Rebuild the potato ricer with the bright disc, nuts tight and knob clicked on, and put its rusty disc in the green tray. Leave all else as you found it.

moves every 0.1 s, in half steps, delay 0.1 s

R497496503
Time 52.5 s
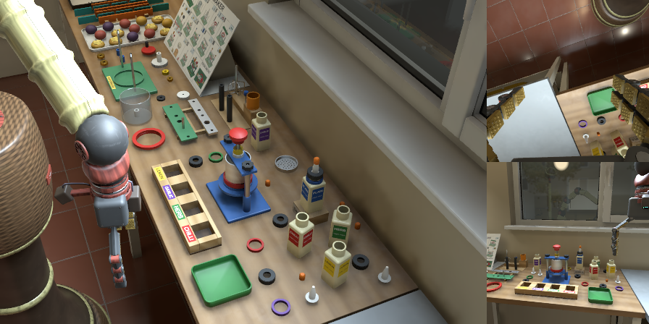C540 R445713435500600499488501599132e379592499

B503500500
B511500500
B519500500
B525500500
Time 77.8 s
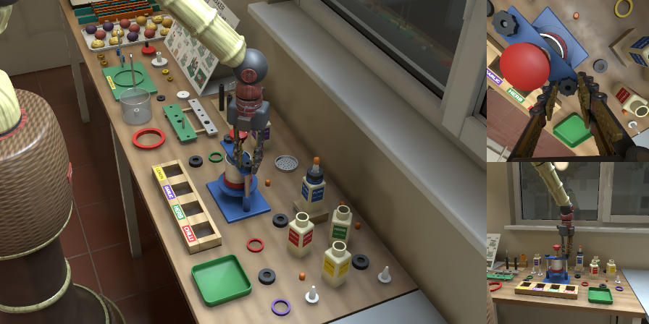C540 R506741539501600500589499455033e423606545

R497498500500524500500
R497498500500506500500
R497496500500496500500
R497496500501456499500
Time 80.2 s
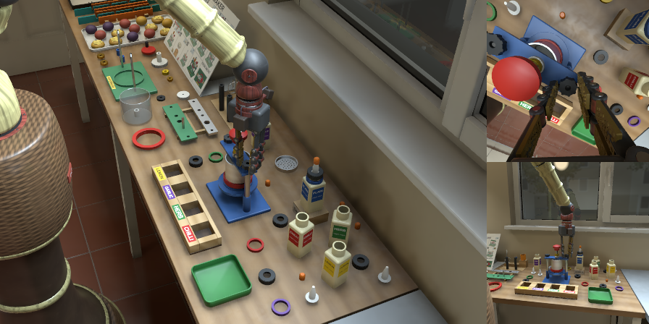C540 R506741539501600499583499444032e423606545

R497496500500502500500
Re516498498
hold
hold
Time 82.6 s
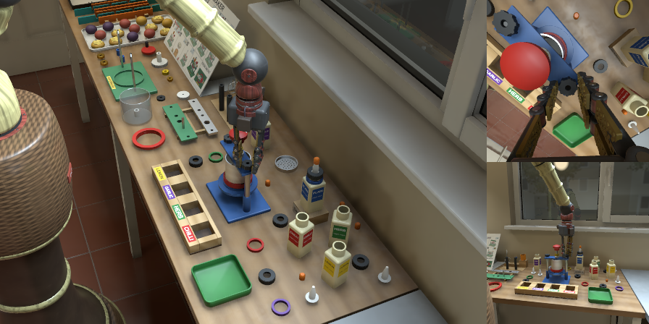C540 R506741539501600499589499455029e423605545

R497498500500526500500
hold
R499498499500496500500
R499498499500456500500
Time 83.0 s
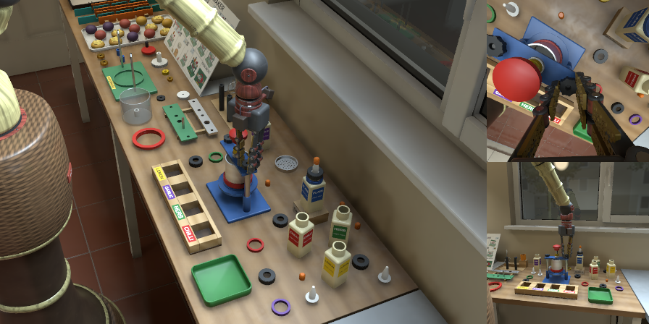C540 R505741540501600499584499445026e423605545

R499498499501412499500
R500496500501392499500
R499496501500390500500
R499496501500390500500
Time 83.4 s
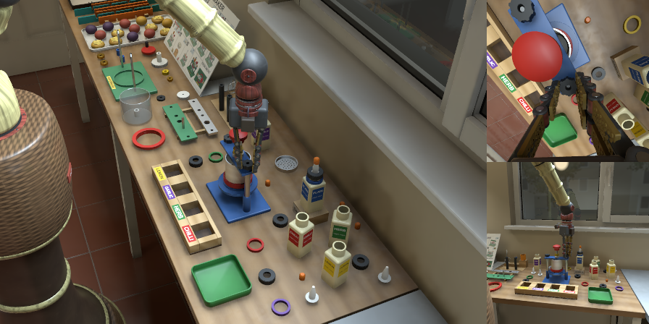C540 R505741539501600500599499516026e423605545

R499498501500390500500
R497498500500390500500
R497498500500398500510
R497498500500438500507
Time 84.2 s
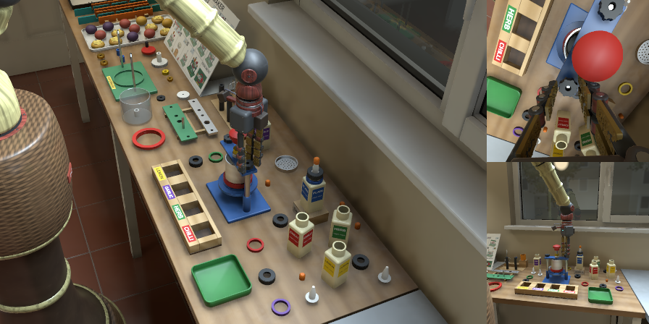C540 R506741539500600500575500567034e423605545

R497496500500606500500
R497496500500606500500
R497496500499608499500
R499496499499608499500
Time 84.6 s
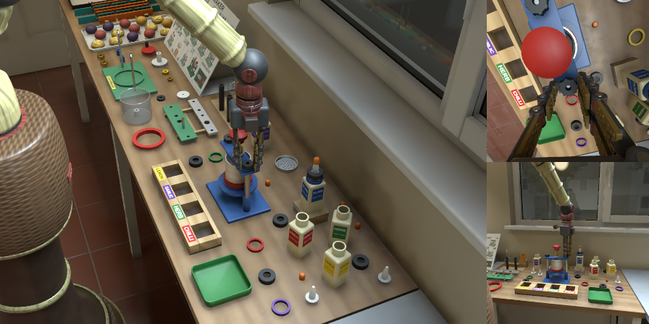C540 R506740539501600500600499492033e423605545

R499498501500600500489
R497498500500564500500
R497496500500526500500
R497496500
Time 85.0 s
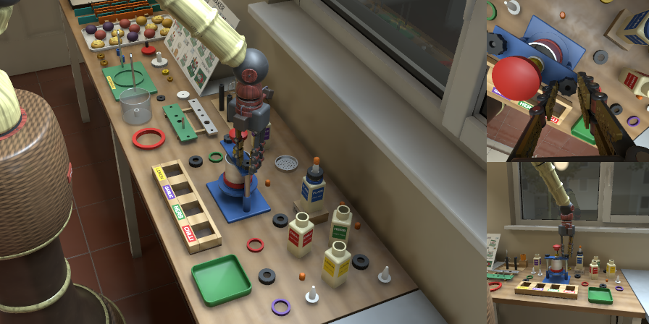C540 R506741539500600500584499445030e423606545

R497496500501496499500
R497496500501456499500
R499496499500412500500
R499496499500392500500
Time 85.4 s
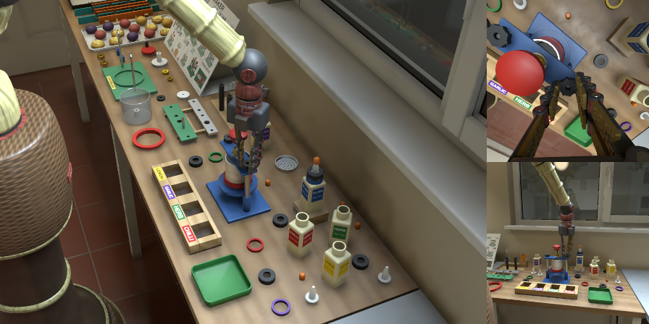C540 R505741539501600500597499475026e423605545

R497496500500390500500
R497496500500390500500
R497496500500390500500
R497496500500390500500
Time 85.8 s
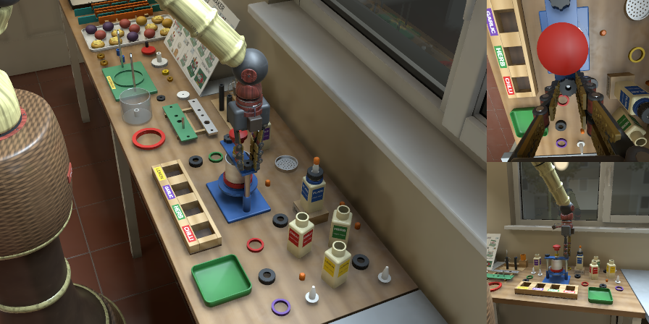C540 R506740539501600500584500555026e423605545

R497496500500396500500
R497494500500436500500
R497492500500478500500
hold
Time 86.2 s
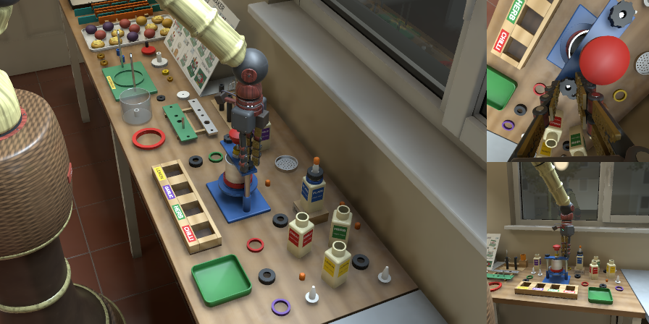C540 R506740539501600500547500588026e422605545

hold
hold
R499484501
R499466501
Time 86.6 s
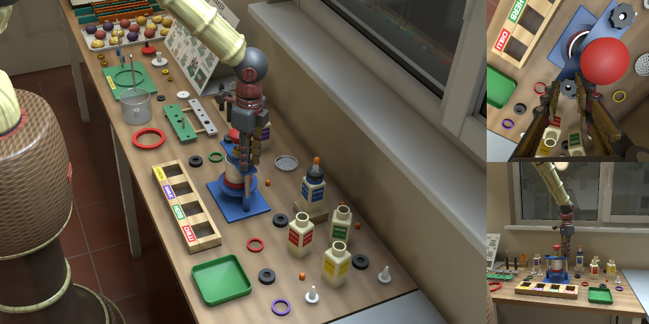C540 R506739539501600500547500588026e422605545

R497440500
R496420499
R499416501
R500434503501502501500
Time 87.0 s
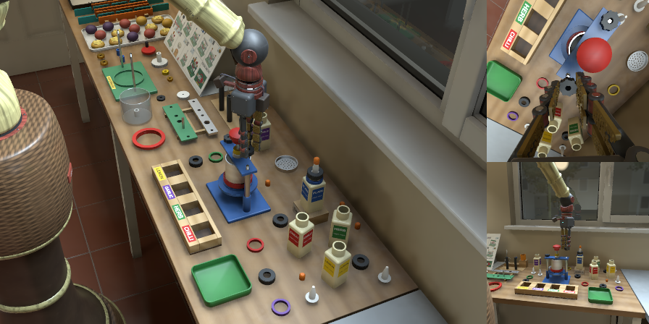C540 R505724540501600500547500588026e416597546

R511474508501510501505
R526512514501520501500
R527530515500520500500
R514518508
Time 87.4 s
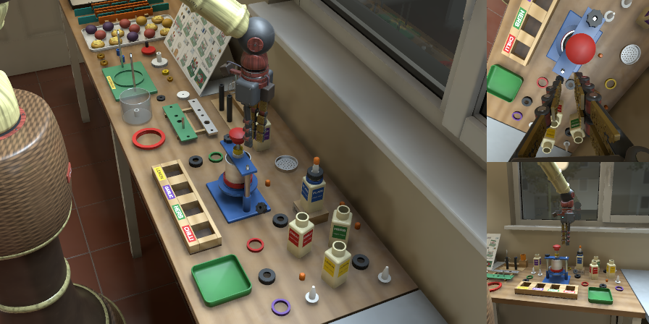C540 R509723542500600500556500583022e418599546

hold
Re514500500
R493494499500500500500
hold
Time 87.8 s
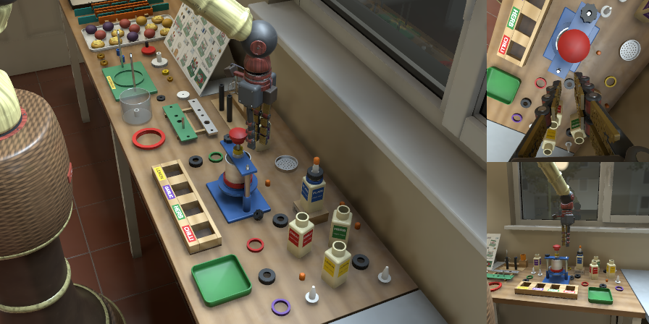C540 R510724542501600500558499582021e420600547

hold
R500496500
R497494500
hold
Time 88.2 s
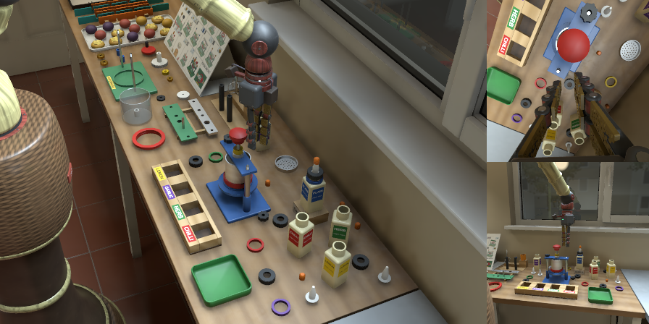C540 R510725542500600500558500582021e420600547

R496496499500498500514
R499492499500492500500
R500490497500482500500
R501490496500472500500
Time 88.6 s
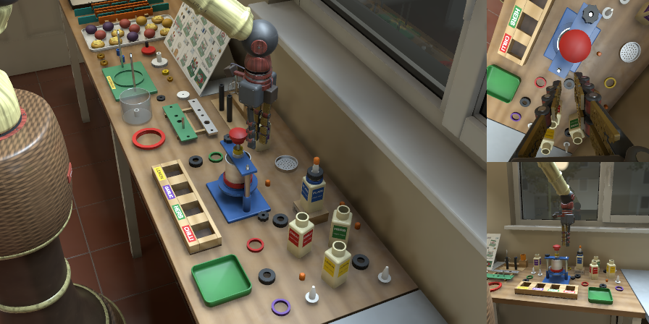C540 R510724542500600500552500585021e420600547

R501492496500466500500
R501496496500462500500
R500496494499462499500
R500498494499462499500
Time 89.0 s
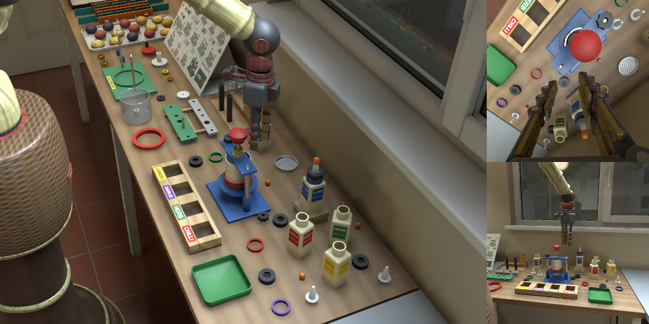C540 R511723541500600500527500596035e420600546

R501498496500462500500
R503500494500462500500
R503500494501462499500
R500500494500462497500
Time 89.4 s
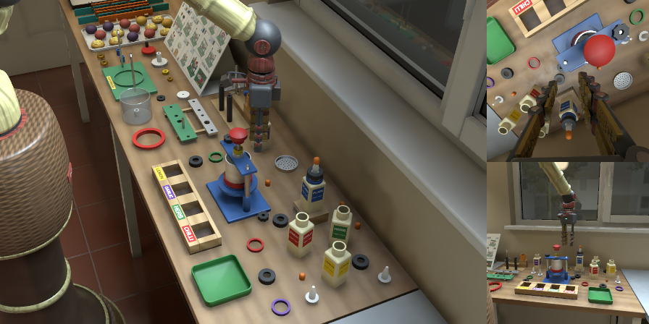C540 R512724540501600500498500600035e421601546

R500500494501462496500
R501500496501462496500
R501502496501462496500
R501502496501462496500
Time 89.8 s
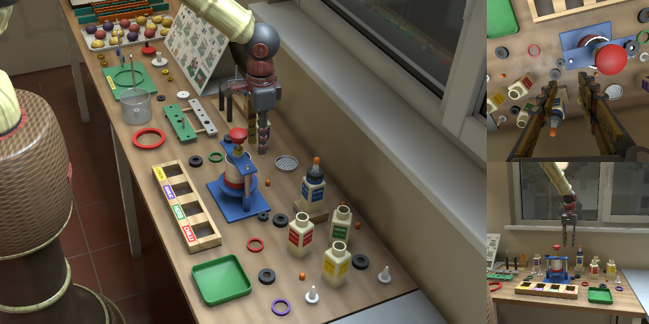C540 R513725539503600501469500595035e421601545

R501502496501462496500
R501502496501462496500
R501502496501462496500
R503502494503462497500
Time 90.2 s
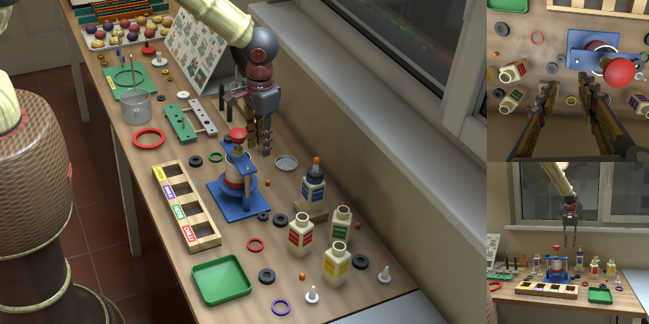C540 R514726538505600503443501582035e421601544

R503502494503462497500
R501504496503462497500
R500504497503462497500
R500506497503462497500
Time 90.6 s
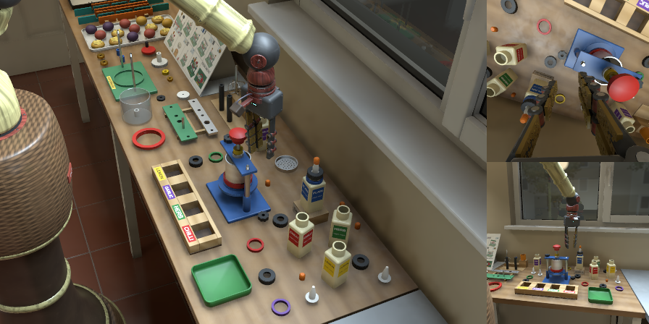C540 R515727537506600507422500562035e422602542

R501506496503462497500
R500506494503462497500
R501504496504462499500
R501506496504462499500
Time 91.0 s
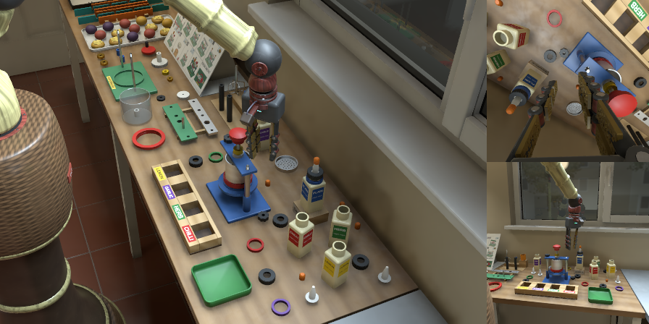C540 R515729536504599511407500537035e423605540

R501508496504462499500
R501508496504464499500
R500506497504462499500
R500508497504462499500
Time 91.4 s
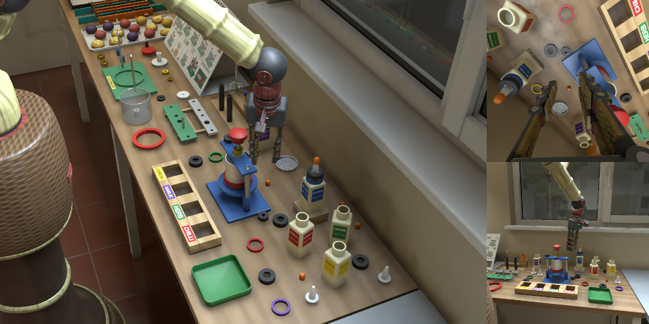C540 R516732535501599514400500508035e426608538

R501510496504462499500
R500512494503462500500
R499514496503462500500
R500514497503462500500
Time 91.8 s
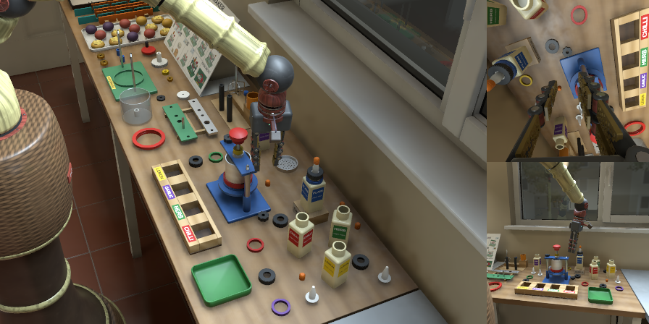C540 R517735534497599517402500479035e429613537

R500516497503462500500
R501518496500464500500
R501522496500464500500
R500530497500462500500
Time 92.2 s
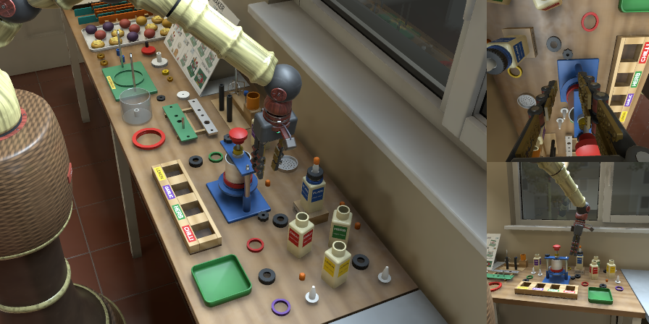C540 R518740533492598516412500452035e433619536

R500544497500466500500
R499560499499478499500
R499576499499490499500
R496586501
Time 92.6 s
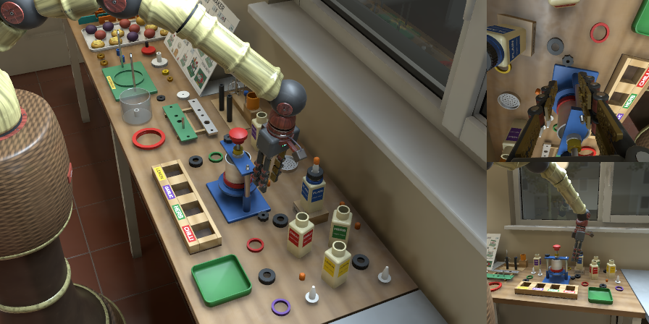C540 R518753532488598514422499437035e438628536

R497586500
R497566500
R497540500500500497500
R496516501
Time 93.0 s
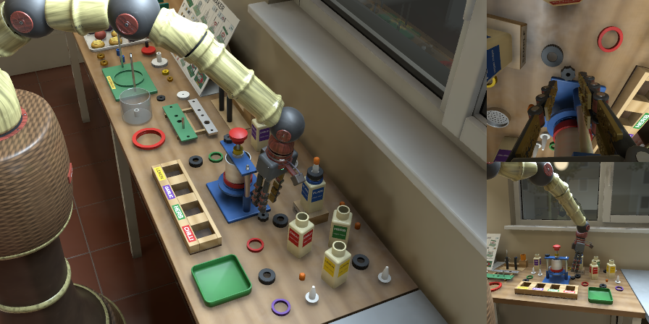C540 R519769532489598514422500437035e442638535

hold
hold
hold
hold
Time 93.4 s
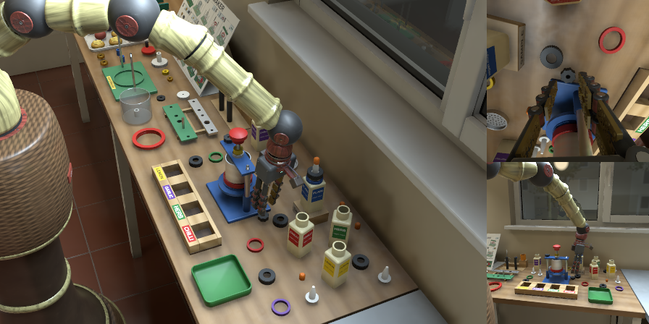C540 R518769532489598514422500437035e441638535

hold
R499510501
R496524501
R496536501
R499538501500500500500
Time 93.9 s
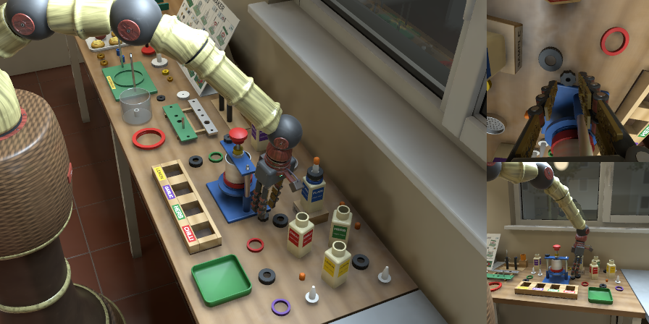C540 R518775532489598514422500437035e443642535

R499532501
R499522501500500500486
R496508501
R496500501
